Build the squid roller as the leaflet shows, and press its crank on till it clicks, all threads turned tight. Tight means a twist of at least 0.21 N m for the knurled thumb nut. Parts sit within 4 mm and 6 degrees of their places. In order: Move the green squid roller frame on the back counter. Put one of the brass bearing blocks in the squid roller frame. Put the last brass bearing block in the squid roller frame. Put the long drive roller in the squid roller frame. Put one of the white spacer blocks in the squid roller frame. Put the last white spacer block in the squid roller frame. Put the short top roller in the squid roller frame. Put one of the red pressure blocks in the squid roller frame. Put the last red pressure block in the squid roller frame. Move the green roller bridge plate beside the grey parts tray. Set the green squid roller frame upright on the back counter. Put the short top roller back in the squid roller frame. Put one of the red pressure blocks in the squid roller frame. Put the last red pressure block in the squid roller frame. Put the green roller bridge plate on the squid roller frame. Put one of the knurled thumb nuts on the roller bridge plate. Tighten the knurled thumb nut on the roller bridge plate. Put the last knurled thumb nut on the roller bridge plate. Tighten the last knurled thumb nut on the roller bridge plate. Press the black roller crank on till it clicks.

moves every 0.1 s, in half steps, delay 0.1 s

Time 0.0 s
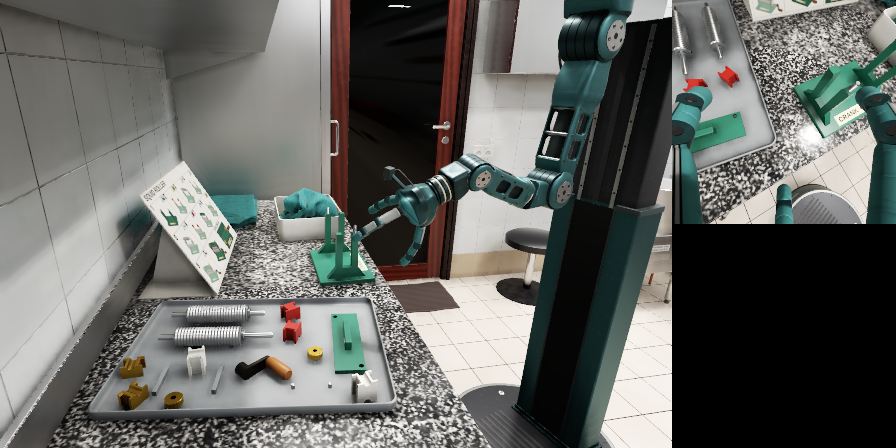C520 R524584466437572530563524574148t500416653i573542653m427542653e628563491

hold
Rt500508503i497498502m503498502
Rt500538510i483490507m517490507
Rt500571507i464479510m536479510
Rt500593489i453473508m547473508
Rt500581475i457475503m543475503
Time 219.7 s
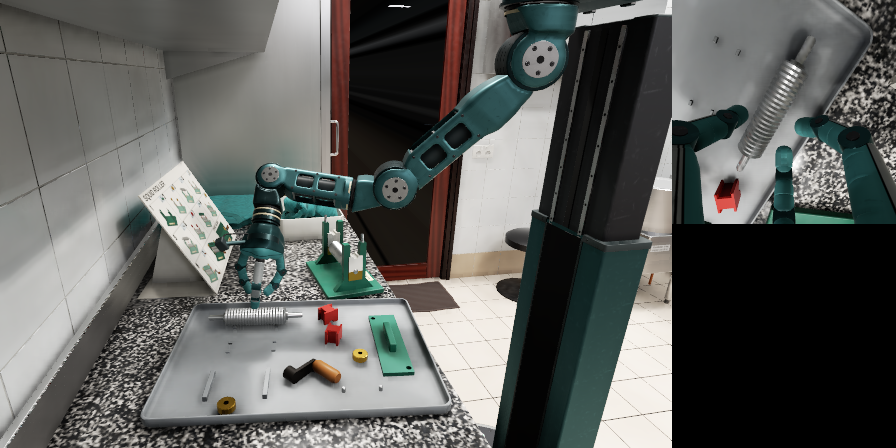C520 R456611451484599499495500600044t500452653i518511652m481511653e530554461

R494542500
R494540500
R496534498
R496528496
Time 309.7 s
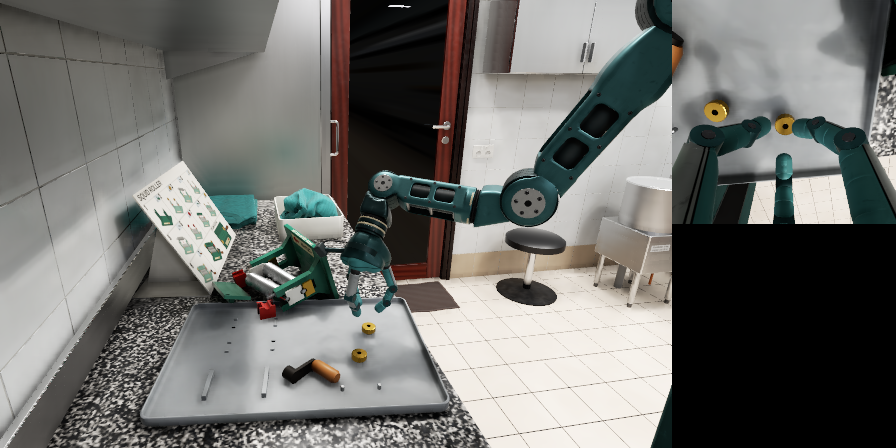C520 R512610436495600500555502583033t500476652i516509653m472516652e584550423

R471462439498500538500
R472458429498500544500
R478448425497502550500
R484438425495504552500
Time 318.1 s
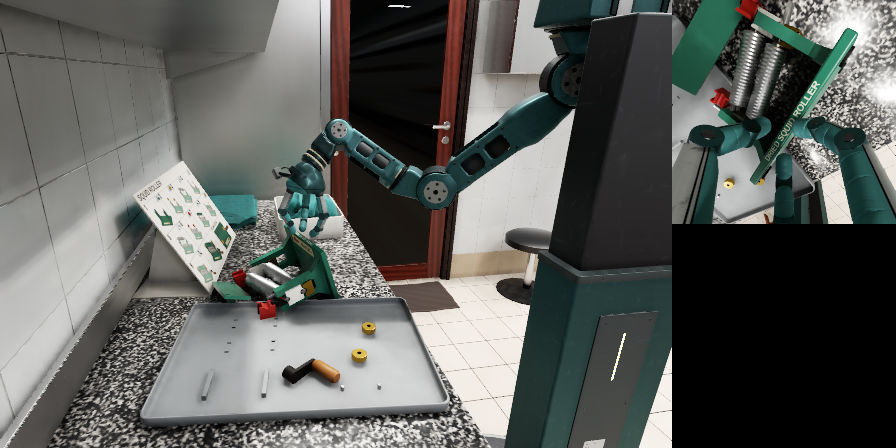C520 R479587487488599494588513546033t500476652i516509653m472516652e558561482

hold
Ri512507500
Ri507504500
hold
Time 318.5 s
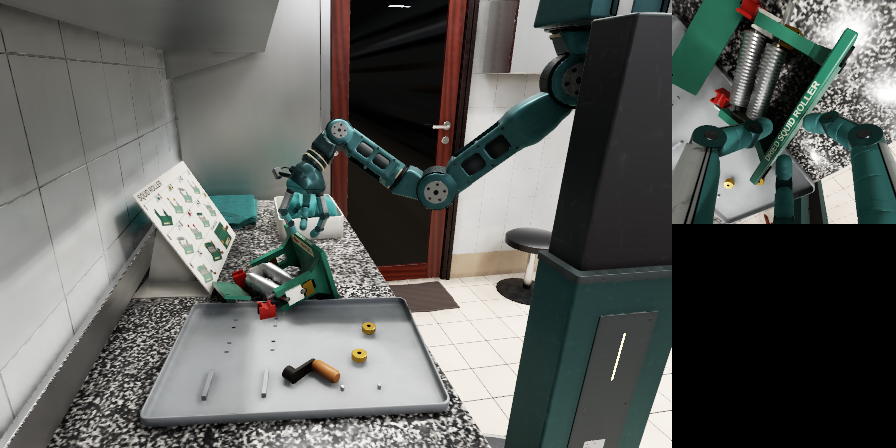C520 R479587487488599494588513546042t500478652i528516653m470517653e558561482

hold
hold
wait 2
R504516504
R508530508
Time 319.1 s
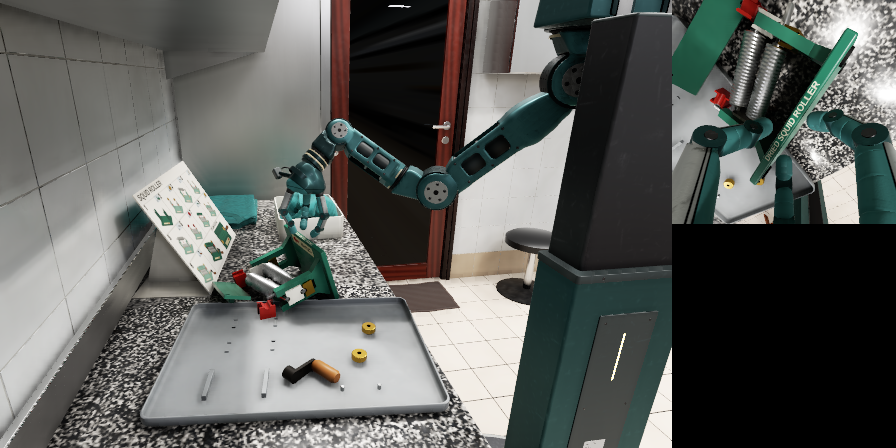C520 R479587487488599494588514546044t500478652i530517653m470517653e558561482

R511532509500500502500
R510526507
R508522506
R506520504
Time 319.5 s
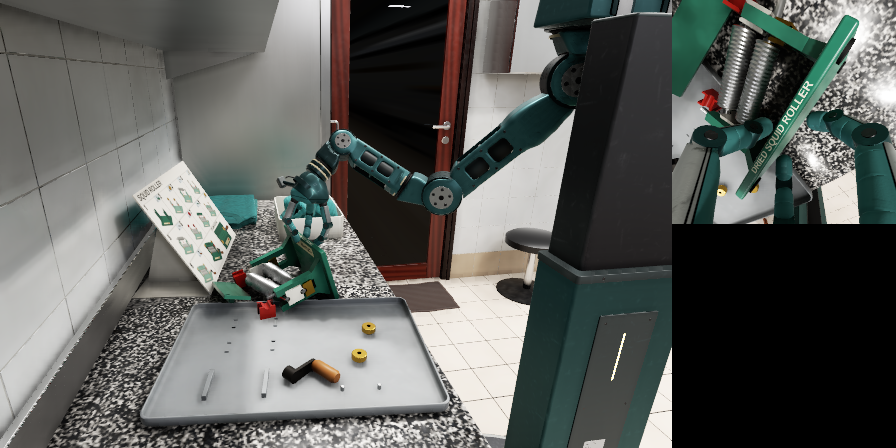C520 R481594489487599494588514546044t500478652i530517653m470517653e562564483

R504518504t500501500
R504518502
hold
R502504500
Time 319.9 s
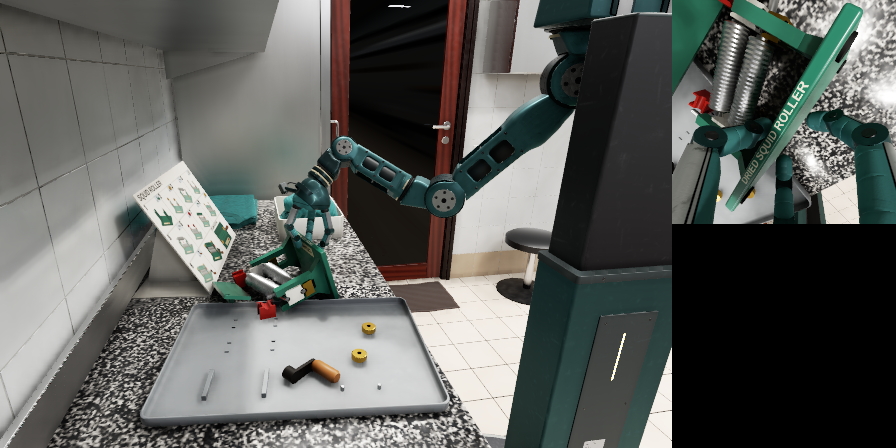C520 R482598489487599494588514546044t500479652i530517653m470517653e564565482

hold
hold
R504498504
R510496505498498502500
R512496507
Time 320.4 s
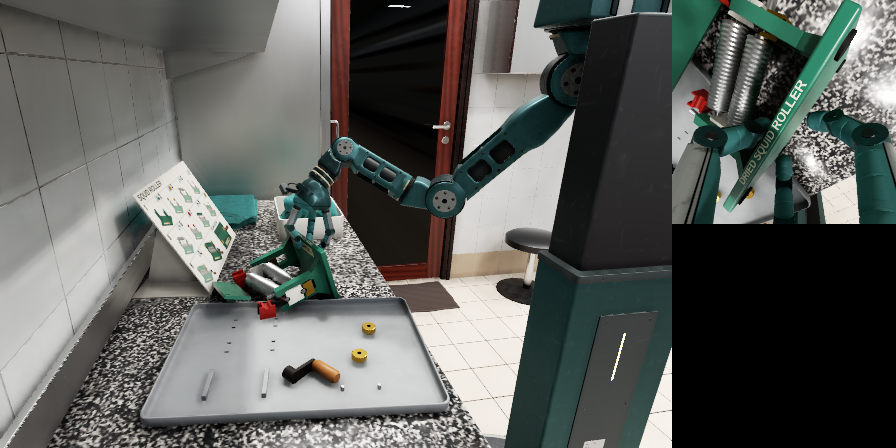C520 R482598489487599494588514546045t500477653i530517653m470517653e564566483

R514496507498500502500
R514496507498502504500t500507497
R516496509498500504500t500512495
Rt500518492
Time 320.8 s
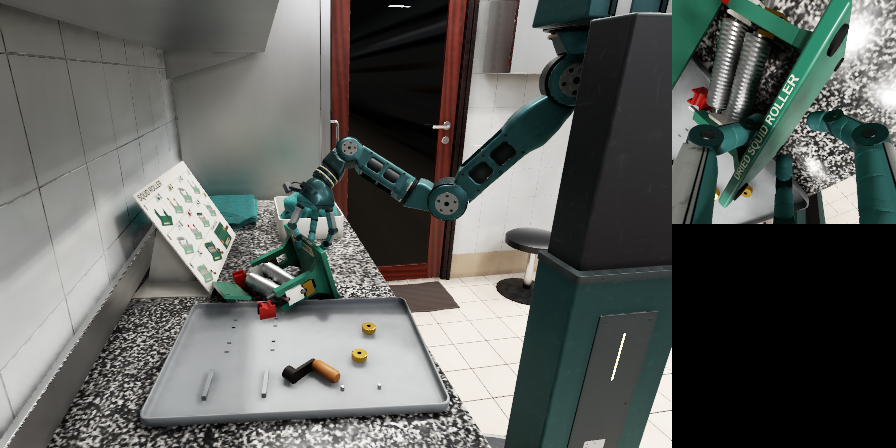C520 R483597490485599492587517546048t500472654i530517653m470517653e566567483

Rt500524489
Rt500527487
Rt500529486
Rt500530486
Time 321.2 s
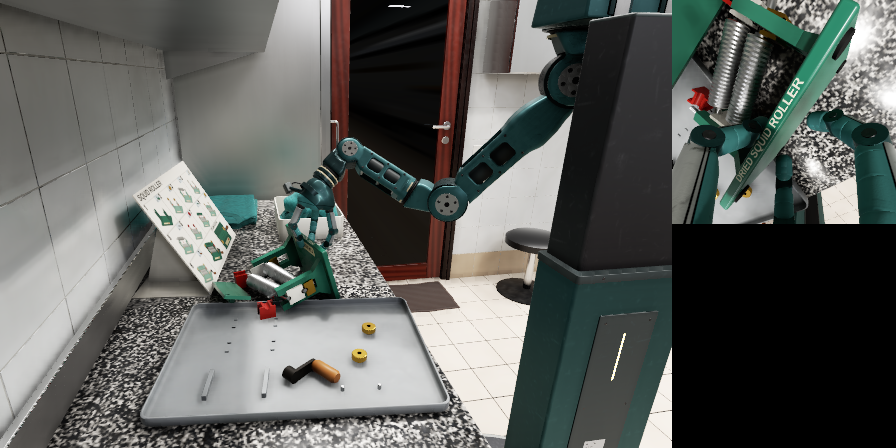C520 R483598490485598492587517546045t500477652i530517653m470517653e567568483

R510496503500502500500
R506500504502502498500t500525487
R504506504502502494500t500517491
R504514502504502492500t500508494
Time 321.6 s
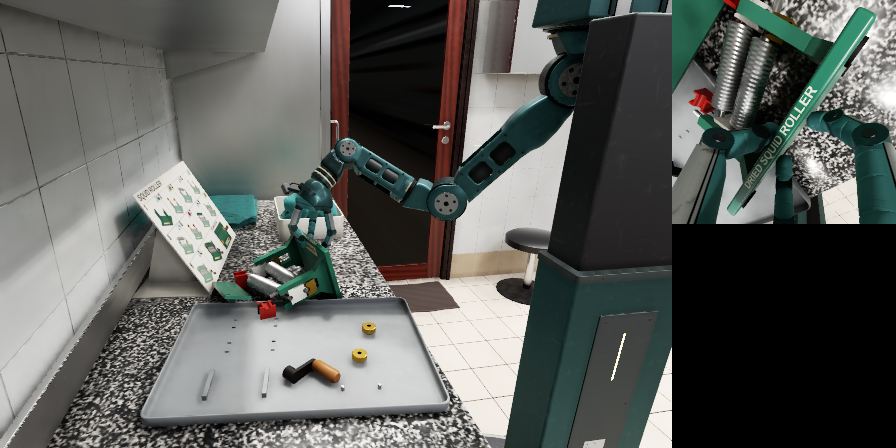C520 R482598489486599493587516546038t500487650i530517653m470518652e566567483

R506526504505500490500t500500497
R506536506507500488500t500492500
R506534506507500488500t500485503
R506528504506500492500t500480506
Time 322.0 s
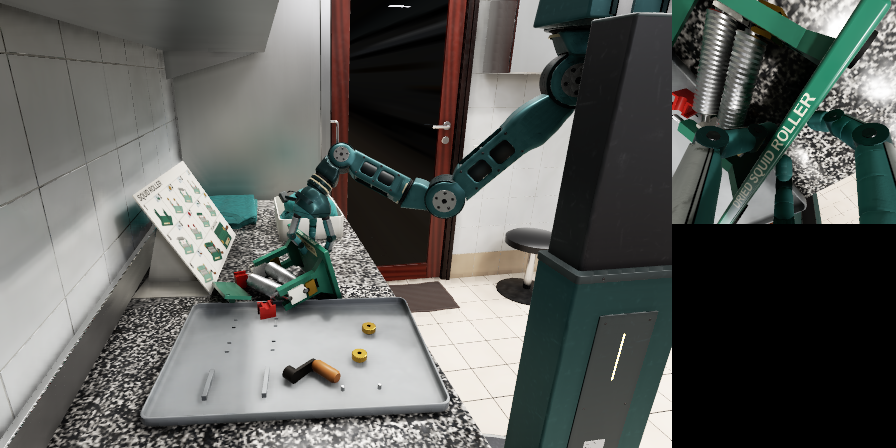C520 R483604490494600497588507546041t500483649i530518653m470518652e564566482

R506524502504500494500t500494504
R506524500504500494500t500504501
R502520500502500496500t500509499
R502518500
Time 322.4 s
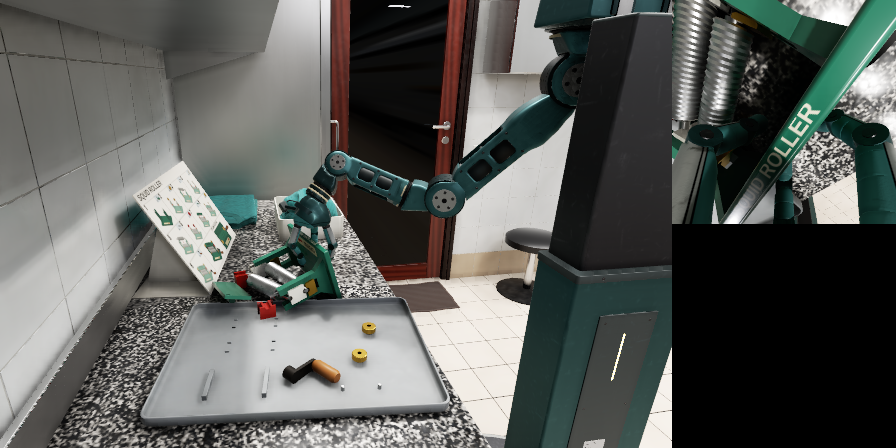C520 R485609491499600500589501546047t500475653i530518653m470517652e563565481

R502514502
R502514502
hold
R500502500
